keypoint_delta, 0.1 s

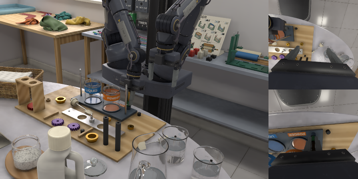R 1 595 1188, -12 98 -17, 81 0 -59, 11. L 130 413 1033, 0 100 0, 81 0 -59, 97. Base. Camera 1385, 2 41 91, 100 -5 0

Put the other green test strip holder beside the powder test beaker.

R499500500493501506509501494 L500500500500500500500500500 B500500500
